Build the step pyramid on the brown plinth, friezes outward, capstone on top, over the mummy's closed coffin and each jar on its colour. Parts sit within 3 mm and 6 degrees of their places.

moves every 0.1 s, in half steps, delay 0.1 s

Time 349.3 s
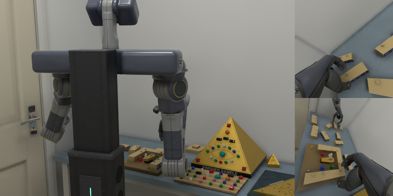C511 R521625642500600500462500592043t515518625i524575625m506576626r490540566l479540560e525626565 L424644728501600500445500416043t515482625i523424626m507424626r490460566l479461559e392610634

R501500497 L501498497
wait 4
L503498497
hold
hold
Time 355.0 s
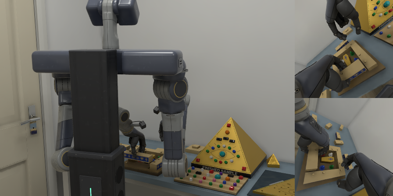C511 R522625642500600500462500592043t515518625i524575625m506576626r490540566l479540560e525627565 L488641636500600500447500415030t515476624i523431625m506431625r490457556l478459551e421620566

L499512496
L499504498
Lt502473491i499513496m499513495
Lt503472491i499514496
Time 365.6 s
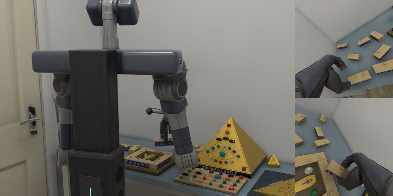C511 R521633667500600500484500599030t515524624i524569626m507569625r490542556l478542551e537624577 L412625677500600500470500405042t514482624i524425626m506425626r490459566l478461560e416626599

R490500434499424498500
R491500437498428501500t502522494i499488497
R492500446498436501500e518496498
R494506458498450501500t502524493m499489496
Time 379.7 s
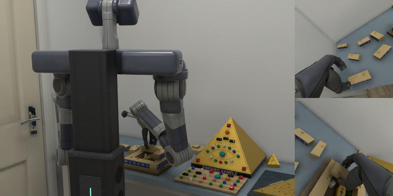C511 R502640666500600499552501585030t515525624i524570625m506570625r490543556l478542551e531623588 L412625677500600500470500405042t514482624i524425625m506425626r490459566l478461560e416626599

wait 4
Rt501515496i499493498m500493497 Lt501501500i500499500m500499500
Rt500499500i500499500m500499500
Rt500499500i500501500m500501500
Rt500498500i500503500m500503500
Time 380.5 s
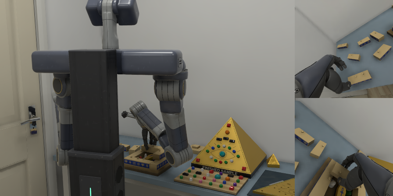C511 R502640666500600499552501585033t515523624i524570625m506570625r490543556l478542551e531623587 L412625677500600500470500405043t515483624i524424626m506424626r490459566l478461560e416626599

Rt500498500i500504500m500504500
Rt500495500i500505500m500504500r500499502l500499502
Rt500496500i500502500m500502500r500497503l500499504
Rr500499505l500499503
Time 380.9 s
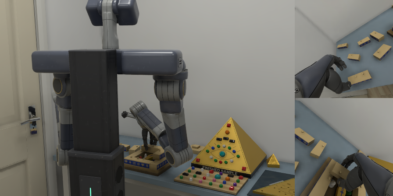C511 R502640666500600499552501585041t515520624i524575625m506575625r490542557l478541552e531623587 L412625677500600500470500405044t515483624i524424626m506424626r490459566l478461560e416626599

R499494498r500499503l501498503 L502500499
R499486498r500500502l501498503 L503500503500502500500
R502468499r500500502l501499503 L508498516500506500500e479498512
R502442499r500500502 L516498535500510500500e462494526
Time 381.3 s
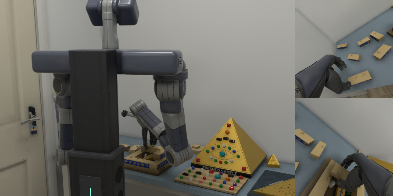C511 R502638666500600499552501585042t515518624i524575625m506575625r490541561l479539557e531623588 L412625678501600500469500405044t515483624i524424626m506424626r490459566l478461560e416626600

R511430509r500500502l500500502 L524498557500516500500
R530438526500498500500r500500502 L534498581500524500500
R560456547500496500500r500500502 L542500598503530501500
R593478568500492500500r500500502e538480525 L548502608503532501500
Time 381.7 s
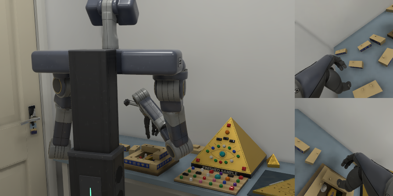C511 R506625670500600499551501586042t515518624i524575625m506575625r490541564l478538559e532619597 L418625693500600499455499411044t515483624i524424626m506424626r490459566l478461560e405624610

R611494570502490499500e545482514 L551510612502534499500
R616498560502490499500 L552524613502534499500
R605498534503488501500 L549538612502534499500
R585498502503488501500 L545546607502532499500
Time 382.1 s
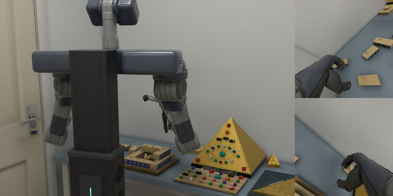C511 R530623685500600499545501589042t515518624i524575625m506575625r490541566l478539559e541615601 L429630718499600499434499425044t515483624i524424626m506424626r490459566l478461560e397614631

R563500468502488499500 L542548598504528499500
R540500431502488499500 L538546586504526499500
R520500404500488500500 L529540566504520499500
R502500389500490500500 L519530542504512499500
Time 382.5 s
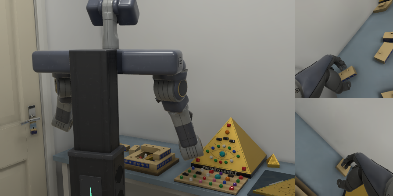C511 R542624676500600500536500593042t515518624i524575625m506575625r490541566l478539559e544618592 L437640739500600499420499441044t515483624i524424626m506424626r490459566l478461560e401601649

R491500393500492500500 L510522522502508499500
R487504418500494500500 L504512507
R489508451
R494510477
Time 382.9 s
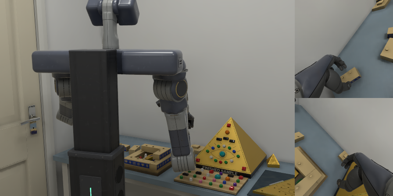C511 R540624656500600501531499595042t515518624i524575625m506575625r490541566l478539559e534625574 L439644743500600499417500445044t515483624i524424626m506424626r490459566l478461560e405595656

R499508492 L500500500
hold
hold
hold
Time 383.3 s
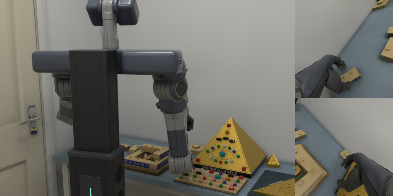C511 R540625654500600500531500595042t515518624i524575625m506575625r490541566l478539559e532626571 L439645744500600500417500445044t515483624i524424626m506424626r490459566l478461560e406595656

hold
hold
L499510496
L498520494
L499526496
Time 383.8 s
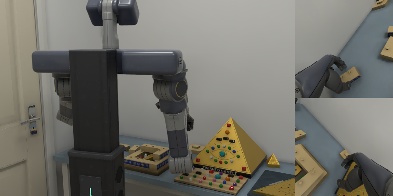C511 R540625654500600500531500595042t515518624i524575625m506575625r490541566l478539559e532626571 L439646743500600499417500445044t515483624i524424626m506424626r490459566l478461560e406596656

L499524498
L501518497
L501510497
hold
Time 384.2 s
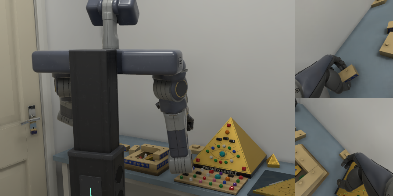C511 R540625654500600500531500595042t515518624i524575625m506575625r490541566l478539559e532626571 L439651743500600500417500445044t515483624i524424626m506424626r490459566l478461560e407596656

hold
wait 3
Lt500495500i500505500m500505500
hold
Lt500495500i500505500m500506500
